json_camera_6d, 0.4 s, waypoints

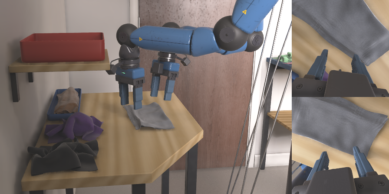R 53 -6 1310, -15 98 13, -66 -20 72, 59. L -49 21 1213, 3 96 29, 66 20 -72, 57. Base. Camera 402, 0 -96 -27
{"right": {"position": [0.053, -0.006, 1.310], "rotation": [-0.734, -0.019, -0.679, -0.663, -0.200, 0.721], "gripper": 0.059}, "left": {"position": [-0.049, 0.021, 1.213], "rotation": [0.748, -0.212, 0.629, 0.663, 0.198, -0.722], "gripper": 0.057}, "base": [0.000, 0.000, 0.000]}

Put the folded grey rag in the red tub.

{"right": {"position": [0.054, 0.006, 1.285], "rotation": [-0.894, -0.100, -0.438, -0.404, -0.245, 0.881], "gripper": 0.062}, "left": {"position": [-0.050, 0.023, 1.232], "rotation": [0.917, -0.149, 0.369, 0.396, 0.237, -0.887], "gripper": 0.060}, "base": [0.000, 0.000, 0.000]}
